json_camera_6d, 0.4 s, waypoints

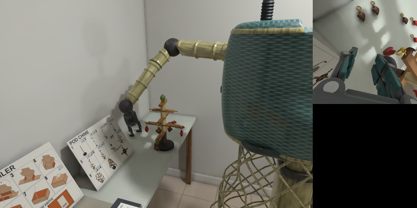R -140 174 1506, 19 69 69, 94 -33 7, 47. Base. Camera 803, -4 -94 -33
{"arm": {"position": [-0.140, 0.174, 1.506], "rotation": [-0.280, -0.638, 0.717, 0.940, -0.333, 0.071], "gripper": 0.047}, "base": [0.000, 0.000, 0.000]}

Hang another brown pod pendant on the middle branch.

{"arm": {"position": [-0.149, 0.164, 1.652], "rotation": [-0.500, -0.406, 0.765, 0.861, -0.332, 0.386], "gripper": 0.047}, "base": [0.000, 0.000, 0.000]}
